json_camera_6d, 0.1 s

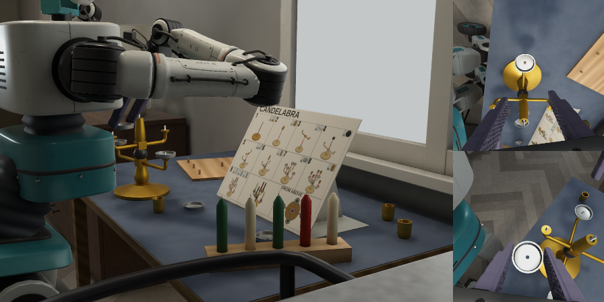R -260 -75 1305, -49 75 45, 53 -16 83, 52. L -316 -159 1504, 32 94 -5, 60 -16 78, 69. Base. Camera 401, 0 -98 -19
{"right": {"position": [-0.260, -0.075, 1.305], "rotation": [-0.696, -0.645, 0.314, 0.526, -0.161, 0.835], "gripper": 0.052}, "left": {"position": [-0.316, -0.159, 1.504], "rotation": [-0.730, 0.285, 0.622, 0.602, -0.163, 0.782], "gripper": 0.069}, "base": [0.000, 0.000, 0.000]}

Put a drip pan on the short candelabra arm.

{"right": {"position": [-0.283, -0.093, 1.341], "rotation": [-0.668, -0.659, 0.345, 0.573, -0.160, 0.804], "gripper": 0.042}, "left": {"position": [-0.316, -0.159, 1.504], "rotation": [-0.729, 0.287, 0.622, 0.602, -0.163, 0.782], "gripper": 0.069}, "base": [0.000, 0.000, 0.000]}
